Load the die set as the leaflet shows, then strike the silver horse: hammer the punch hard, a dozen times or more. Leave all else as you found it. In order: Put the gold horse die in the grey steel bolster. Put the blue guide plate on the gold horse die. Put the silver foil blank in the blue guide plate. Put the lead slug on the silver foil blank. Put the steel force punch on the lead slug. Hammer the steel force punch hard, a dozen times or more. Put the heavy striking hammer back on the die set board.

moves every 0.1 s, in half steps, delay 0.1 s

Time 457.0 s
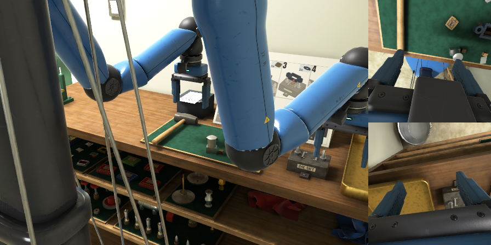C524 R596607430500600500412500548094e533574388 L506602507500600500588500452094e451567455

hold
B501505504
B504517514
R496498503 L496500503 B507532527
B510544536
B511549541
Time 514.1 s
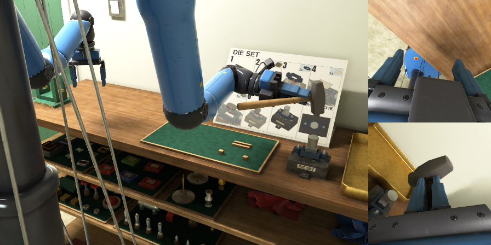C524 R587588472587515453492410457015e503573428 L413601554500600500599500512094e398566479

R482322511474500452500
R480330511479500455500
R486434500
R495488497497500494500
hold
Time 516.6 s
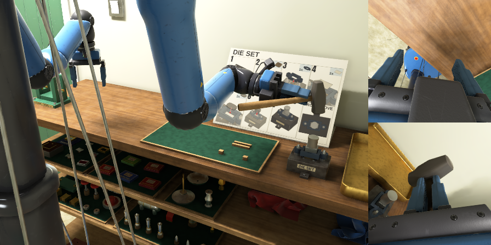C524 R588588472587515452492410458015e503573428 L413601554500600500599500512094e398566479

R483346509477500459500
R498468502499500492500
R512650488522502539500
R501530494501500506500
R483344509477500459500
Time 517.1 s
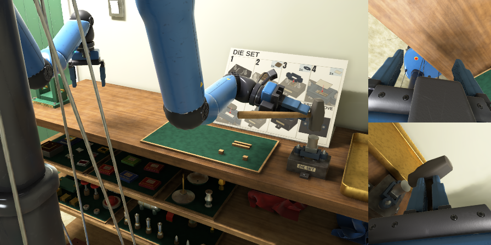C524 R589600471584526453501412453015e503573428 L413602554500600500599500512094e398567479

R496470503499500492500
R513652490522500539500
R503532493501500506500
R483344507477500459500
R496470503499500494500
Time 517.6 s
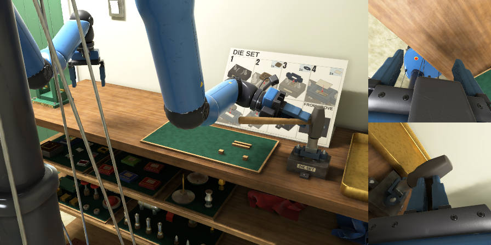C524 R588590472587515453493409458015e502573428 L413602554500600500599500512094e397567479

R513652490522502539500
R503532493503502506500
R483346509477500459500
R496470503499500492500
R512650488522502539500
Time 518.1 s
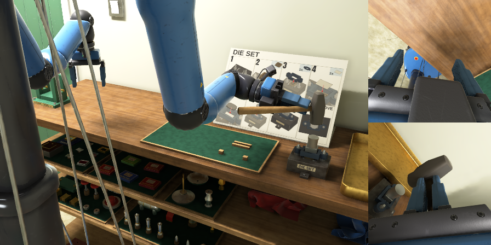C524 R587583473587510452488409460015e503573428 L413601554500600500599500512094e398566479

R501532494501500506500
R483346509477500459500
R498468502499500492500
R512652488522502539500
R501534494501500508500
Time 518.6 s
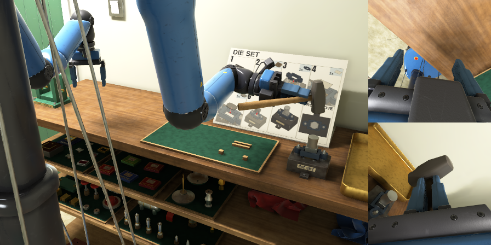C524 R588594472586520453496410456015e503573428 L413602554500600500599500512094e398567479

R483346509477500459500
R498468502499500492500
R512652488522502539500
R501532494501500506500
R483346509477500459500
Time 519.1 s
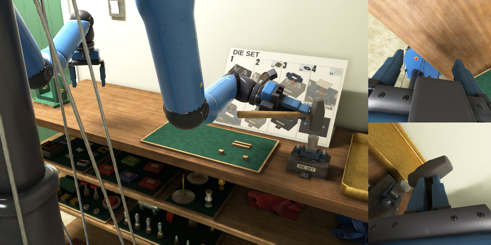C524 R588600471584526453501412453015e503573428 L413602554500600500599500512094e398567479

R496470503499500492500
R512652488522500539500
R503532493503500506500
R482322511474500453500
R479332509477502455500
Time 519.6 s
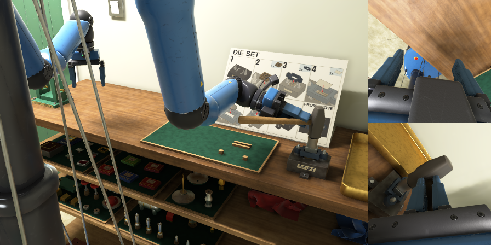C524 R588596471586520453497410456015e503573428 L413601554500600500599500512094e397567479

R488434500
hold
hold
R517636493520498535500
R524730488534498559500
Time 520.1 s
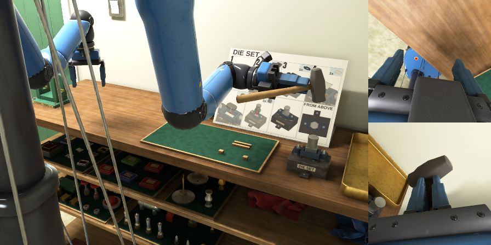C524 R586578473587503451483409463015e503573428 L413601554500600500599500512094e398566479

R503548493506500511500
R483342509479500459500
R496466501497500492500
R511650490523500541500
R501530494503500508500
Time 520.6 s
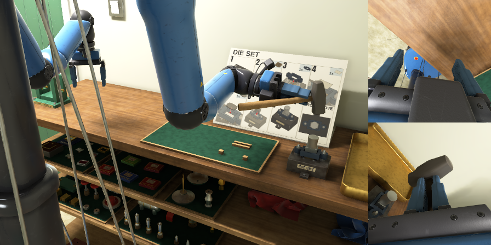C524 R588588472587514452492410458014e503573428 L413601554500600500599500512094e398566479

R485344508477500459500
R499468504499500494500
R513650490522502539500
R501530494503500504500
R483344509477500459500
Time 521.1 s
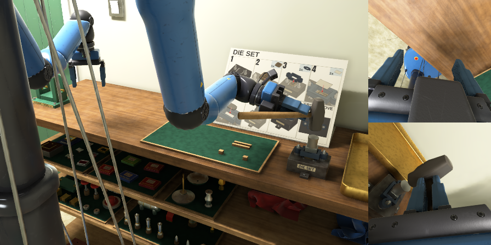C524 R589600471584526453501412453015e504573428 L413602554500600500599500512094e398567479

R494468503497500492500
R511650490522500539500
R503530493503502506500
R485344508479500459500
R496468503498500490500
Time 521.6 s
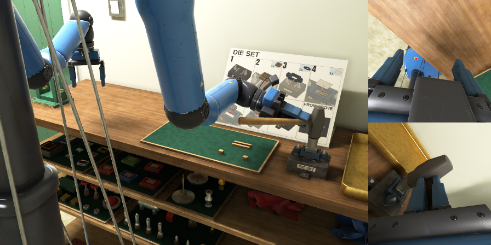C524 R588590472586516452493410458015e502573428 L413601554500600500599500512094e397567479

R510650488520502539500
R501530494501500506500
R483344509479500459500
R496466503499500492500
R513650490522500539500
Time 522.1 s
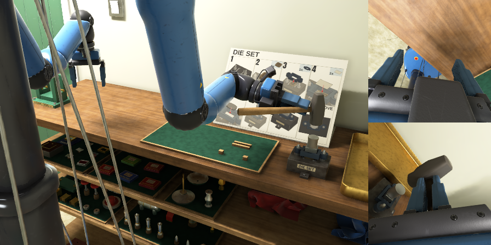C524 R587584472587510452488409460015e502573428 L413601554500600500599500512094e397567479

R503530493501500506500
R483344509477500459500
R496468503499500492500
R513650490522502539500
R503532493501502506500
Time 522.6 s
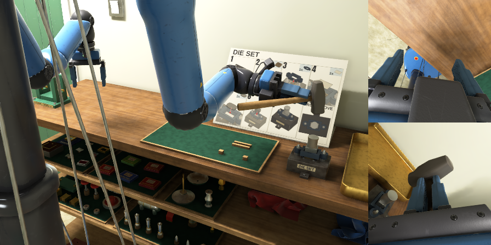C524 R587588472587515453492410457015e502573428 L413601554500600500599500512094e398566479

R483344509477500457500
R496468503499500492500
R511650490522500539500
R501532494503500506500
R483346509477500459500
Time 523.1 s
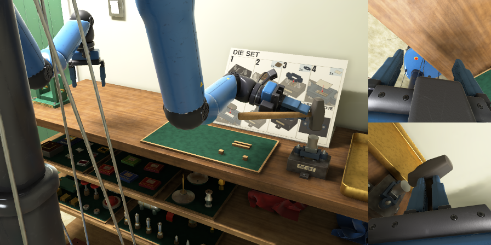C524 R588600471585526453501412453015e503573428 L413602554500600500599500512094e398567479

R496468503497500492500
R512650488522502539500
R503534493503502508500
R485346508477500459500
R496468503499500492500
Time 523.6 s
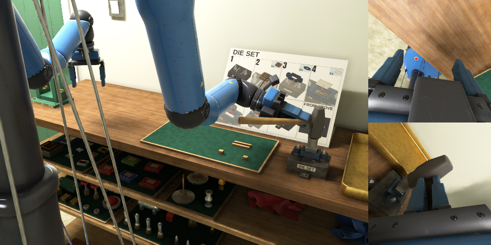C524 R588596471585521452497410456015e503573428 L413601554500600500599500512094e397567479

R510650488522500539500
R501532494501500506500
R483346509477500459500
R497468505499500492500
R513652490522502539500
